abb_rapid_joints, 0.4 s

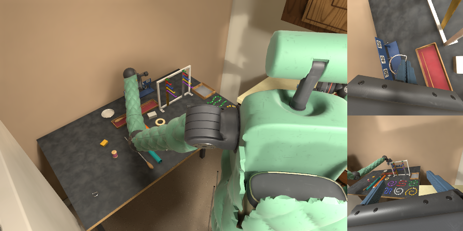R joints 3 37 6 122 -78 56 -47, 663 -282 1254, 47 88 -9, 88 -47 1, 110. L joints 26 35 6 71 -131 79 -94, 870 668 988, 46 -22 -86, -88 -25 -41, 2. Torso joints 920. Base. Camera -459 274 2053, 70 10 -70, 11 -99 -3
T_ROB_R: MoveAbsJ [2.6,37.1,5.8,122.2,-78.3,55.5,-47.4], vmax, fine, tool0;
T_ROB_R: g_MoveTo 110.0;
T_ROB_L: MoveAbsJ [26.1,35.2,6.1,71.0,-131.2,79.3,-93.8], vmax, fine, tool0;
T_ROB_L: g_MoveTo 1.6;
Set_torso [920.5];
Set_base [0.0,0.0,0.0];

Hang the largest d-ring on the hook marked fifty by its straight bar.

T_ROB_R: MoveAbsJ [2.5,37.1,5.9,122.4,-78.3,55.5,-47.3], vmax, fine, tool0;
T_ROB_L: MoveAbsJ [31.6,31.4,1.7,64.6,-134.9,73.2,-97.5], vmax, fine, tool0;
T_ROB_L: g_MoveTo 0.0;
Set_base [0.2,0.1,0.0];
